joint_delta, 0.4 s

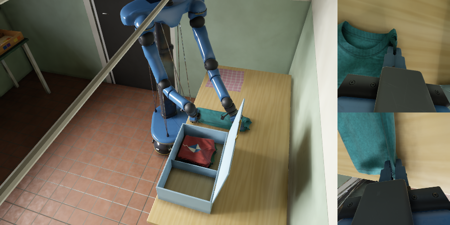R joints -5 27 70 25 -106 -31, 553 -83 37, -19 39 -90, 62 -66 -42, 11. L joints -12 50 24 -30 -47 70, 790 145 41, 56 26 -79, 61 -77 18, 4. Torso joints 657. Base. Camera 1692 -834 1469, -65 30 -70, 47 88 -7

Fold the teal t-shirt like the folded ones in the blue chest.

R503505496500498498522 L499505495499499502529 B500500500
